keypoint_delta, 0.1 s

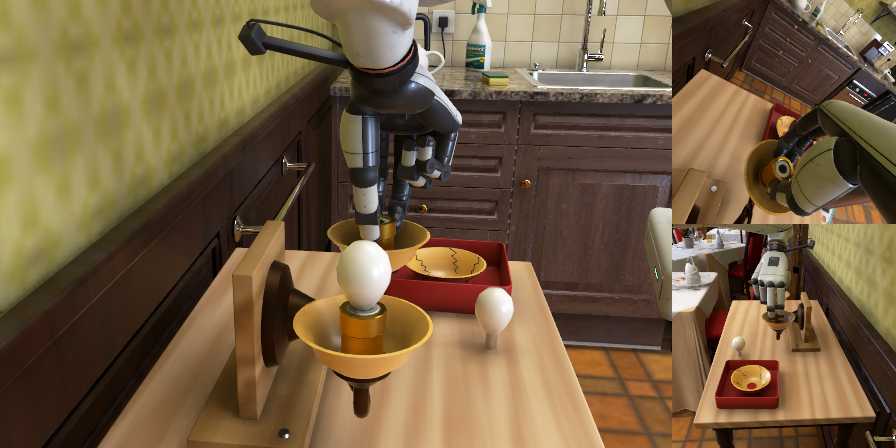R 48 251 732, -1 100 1, 34 0 94, 30, tips 21 41 176, 34 92 178, 9 93 178, -14 61 80, -31 59 72. Camera 413, 0 33 94, 100 -1 0

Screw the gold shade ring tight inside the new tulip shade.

R499498502503501514502501482t503523493i498489497m500491497r500500500l501500501
